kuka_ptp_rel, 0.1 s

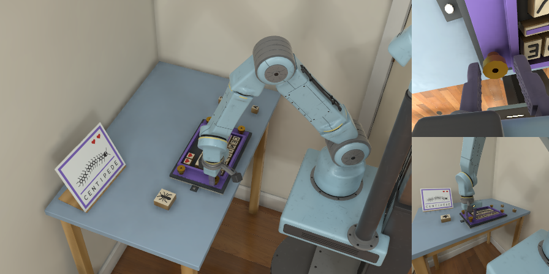R joints -29 33 -5 127 0 23 16, 421 167 51, 0 0 -100, -5 -100 0, 36. Torso joints 461. Base. Camera 34 1140 1331, 27 -64 -72, -92 -39 0

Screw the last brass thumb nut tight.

PTP_REL {A1 1.80, A2 -0.23, A3 2.54, A4 0.72, A5 -4.17, A6 -0.91, A7 -6.99}
